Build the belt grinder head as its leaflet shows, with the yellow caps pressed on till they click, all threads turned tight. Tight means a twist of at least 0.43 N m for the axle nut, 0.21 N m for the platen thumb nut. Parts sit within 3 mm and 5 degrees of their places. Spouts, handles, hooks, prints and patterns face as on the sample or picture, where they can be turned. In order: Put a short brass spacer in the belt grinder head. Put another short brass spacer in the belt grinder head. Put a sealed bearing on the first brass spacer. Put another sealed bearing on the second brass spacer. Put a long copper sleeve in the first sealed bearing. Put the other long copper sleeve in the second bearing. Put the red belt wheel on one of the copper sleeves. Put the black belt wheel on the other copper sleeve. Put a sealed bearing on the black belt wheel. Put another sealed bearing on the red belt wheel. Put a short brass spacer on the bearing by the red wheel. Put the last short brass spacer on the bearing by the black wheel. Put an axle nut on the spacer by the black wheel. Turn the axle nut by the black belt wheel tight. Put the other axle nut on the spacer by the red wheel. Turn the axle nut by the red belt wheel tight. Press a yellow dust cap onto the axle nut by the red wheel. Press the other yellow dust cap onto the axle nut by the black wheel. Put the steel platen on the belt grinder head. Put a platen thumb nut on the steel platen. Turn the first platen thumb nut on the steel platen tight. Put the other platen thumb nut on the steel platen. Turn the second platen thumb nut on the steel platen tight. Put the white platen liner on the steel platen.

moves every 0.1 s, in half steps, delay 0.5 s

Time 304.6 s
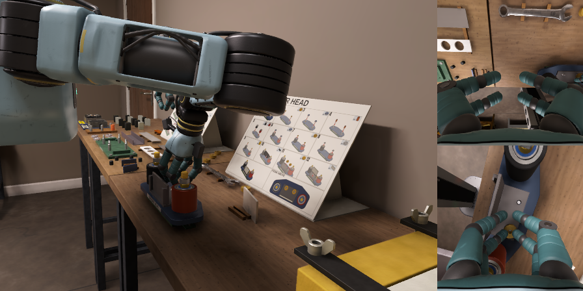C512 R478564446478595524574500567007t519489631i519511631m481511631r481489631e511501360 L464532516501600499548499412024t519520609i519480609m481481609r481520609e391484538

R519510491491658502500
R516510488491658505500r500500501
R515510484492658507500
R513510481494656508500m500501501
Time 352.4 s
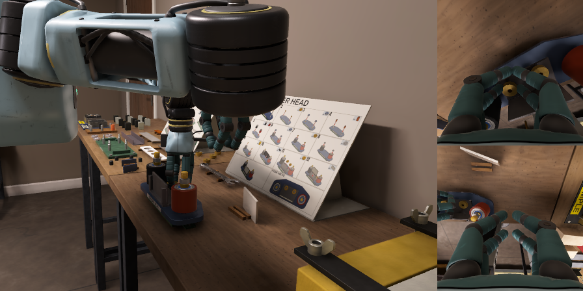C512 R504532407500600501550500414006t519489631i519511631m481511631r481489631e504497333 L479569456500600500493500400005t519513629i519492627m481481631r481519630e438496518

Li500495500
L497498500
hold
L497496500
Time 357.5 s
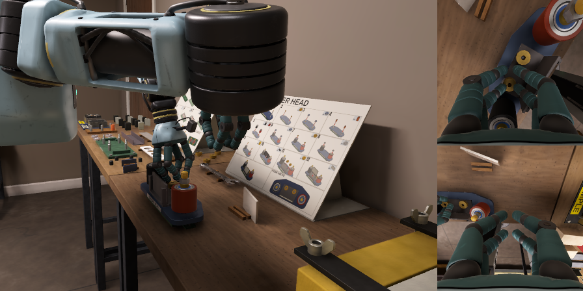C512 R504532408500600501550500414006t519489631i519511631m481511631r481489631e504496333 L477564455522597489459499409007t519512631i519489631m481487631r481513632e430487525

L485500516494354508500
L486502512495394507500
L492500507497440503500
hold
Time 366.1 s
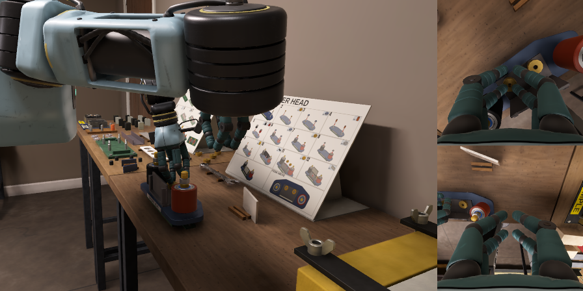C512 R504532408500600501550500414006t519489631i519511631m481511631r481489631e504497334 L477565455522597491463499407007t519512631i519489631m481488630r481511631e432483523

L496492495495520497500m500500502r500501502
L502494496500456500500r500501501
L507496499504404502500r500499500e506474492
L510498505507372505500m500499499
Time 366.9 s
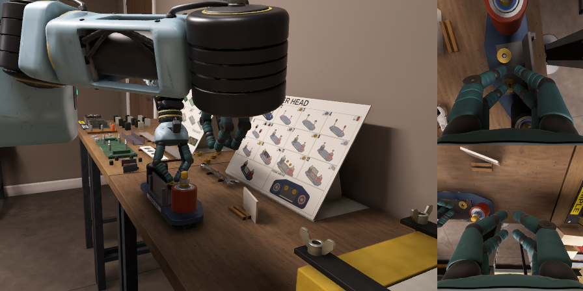C512 R504532408500600501550500414006t519489631i519511631m481511631r481489631e504497333 L475564453512595472409500458007t519512631i519489631m481489632r481513632e427484526

L500500518501344510500e535504470
L496500520498346510500e529510475
L490500519495346510500e521512482
L486502517494346508500e517516486
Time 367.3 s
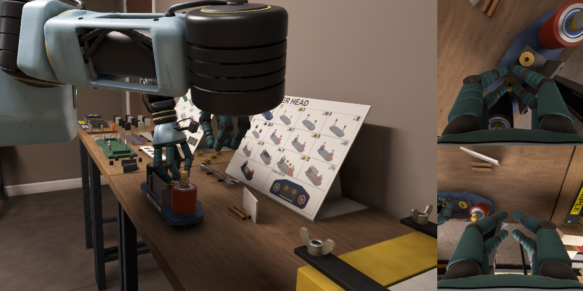C512 R504532408500600501550500414006t519489631i519511631m481511631r481489631e504496333 L477564455522597492469499405007t519512631i519489631m481488631r481512631e432481522

L485502513494370508500
L488500508497418505500
hold
L496500501500488500500
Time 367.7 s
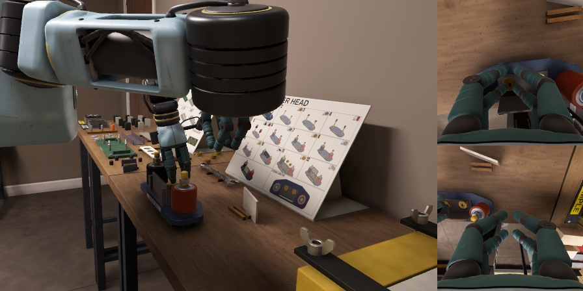C512 R504532407500600501550500414006t519489631i519511631m481511631r481489631e504497334 L477564459515598509553499415007t519512631i519489631m481488631r481512631e437482518

hold
hold
L497500500500500500500
hold
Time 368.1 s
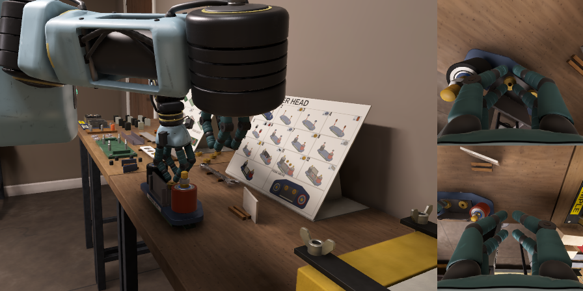C512 R504532408500600501550500414006t519489631i519511631m481511631r481489631e504496333 L475564461506599512590500457007t519512631i519489631m481488631r481512631e438484517

L497508500
L500514500500506500500
L503514497503540497500
L508510493505582496500
L509508489506620492500
L508508485505640490500e490486506
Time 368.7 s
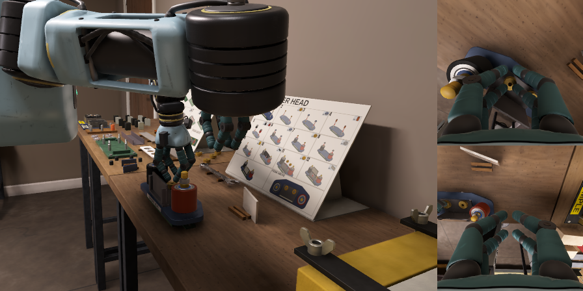C512 R504532408500600501550500414006t519489631i519511631m481511631r481489631e504496333 L475565461506599512591500459007t519512631i519489631m481488631r481512631e438484517

L506508482505650488500
L501508480504654486500m500501501
L497508481501656486500
L494508481498656486500e467496529
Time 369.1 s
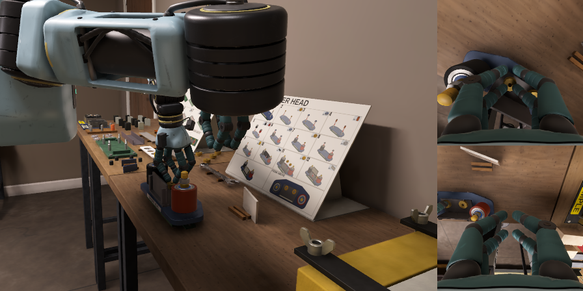C512 R504532407500600501550500414006t519489631i519511631m481511631r481489631e504496333 L476565460510599512577500437007t519512631i519489631m481488631r481511631e438484517

L491508484494656487500r500501501e462498533
L487508485490656488500e467506526
L485508489488656489500
L485506489486648491500
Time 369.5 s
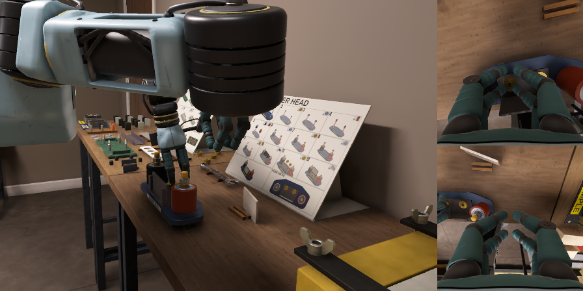C512 R504532408500600501550500414006t519489631i519511631m481511631r481489631e504497334 L478565457521598501505500400007t519512631i519489631m481488631r481511631e434481520

L488500492488608495500m500501501r500501501
L495494494492554497500
L500494497497484500500
L506494500504426502500
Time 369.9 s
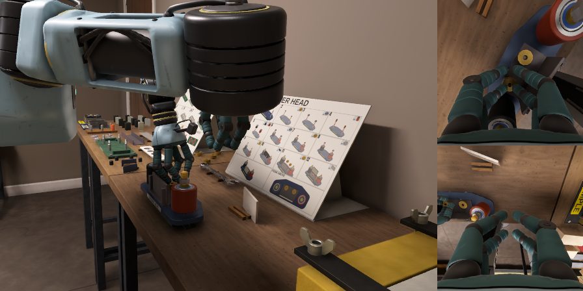C512 R504532408500600501550500414006t519489631i519511631m481511631r481489631e504497334 L476565454518596480427500432007t519512631i519489631m481488631r481511631e429481524

L508496503508384503500
L509498508508362506500m500499500r500499500
L512500511507350508500e533478468
L510500515505346509500
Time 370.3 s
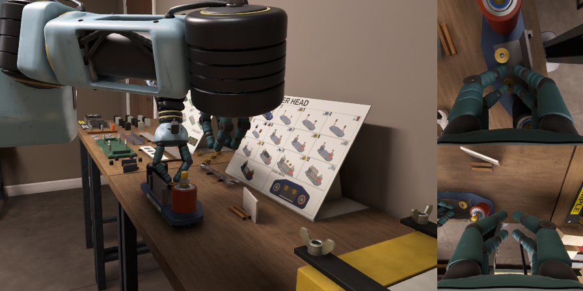C512 R504532408500600501550500414006t519489631i519511631m481511631r481489631e504497334 L475564453506595469402500480007t519512631i519489631m481490631r481512631e427483526

L507500518504344510500
L503500519504344510500
L497500518501344510500
L493500519498344510500e526510478
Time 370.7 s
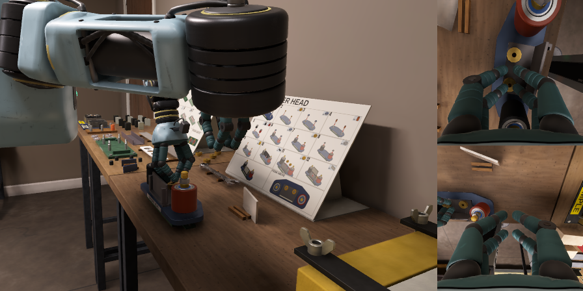C512 R504532407500600501550500414006t519489631i519511631m481511631r481489631e504497334 L476564454519596481432499427007t519512631i519489631m481489632r481512632e430479523

L487500519495344510500e518512484
L485502516494354508500e512510490
L487510509495394507500
L493516504497448503500
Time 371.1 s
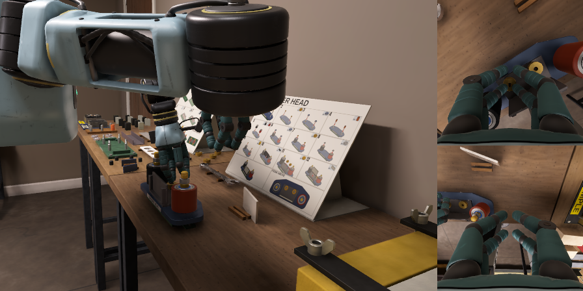C512 R504532408500600501550500414006t519489631i519511631m481511631r481489631e504496334 L478564457521598502513499401007t519512631i519489631m481488632r481511632e436479518

L499514498502518499500
L505510493505576496500
L508510488506618492500r500501500
L508510485508640491500e491488508
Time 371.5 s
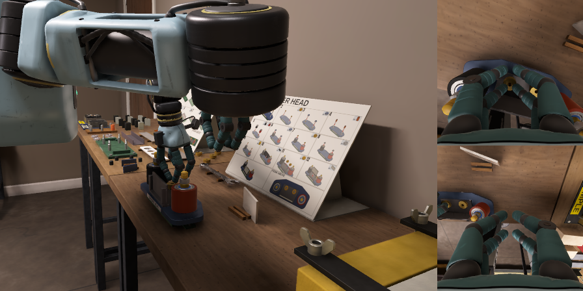C512 R504532407500600501550500414006t519489631i519511631m481511631r481489631e504497333 L476565460509599512583500444007t519512631i519489631m481488632r481511632e438481516

L506508482505652488500m500501500e485488510
L501508480504656486500e477488520
L497508481501658486500e471494525
L494508481498658486500e465498533
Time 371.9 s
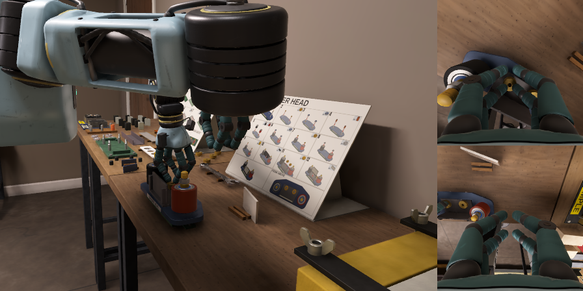C512 R504532407500600501550500414006t519489631i519511631m481511631r481489631e504497333 L476565460510599511578500437007t519512631i519489631m481488631r481511631e438481516

L490508482494658487500e465500530
L487508485491656487500m500501501e465512533
L485508489488656489500e473522526
L485508492486648491500
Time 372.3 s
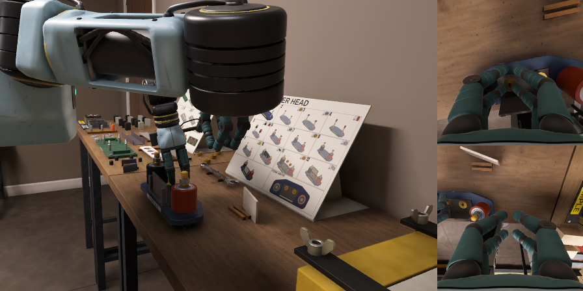C512 R504532407500600501550500414006t519489631i519511631m481511631r481489631e504497334 L478565457521598501506500400007t519512631i519489631m481488631r481511631e435478519

L488508492489610494500m500501501r500501501
hold
L495508494493526498500
hold
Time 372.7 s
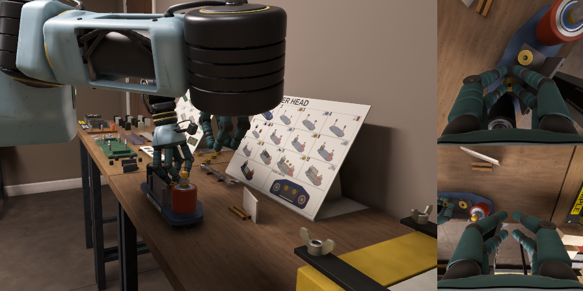C512 R504532408500600501550500414006t519489631i519511631m481511631r481489631e504497334 L476565454518596480427500431007t519512631i519489631m481488631r481511631e429479523

hold
hold
hold
L498502494m500500501
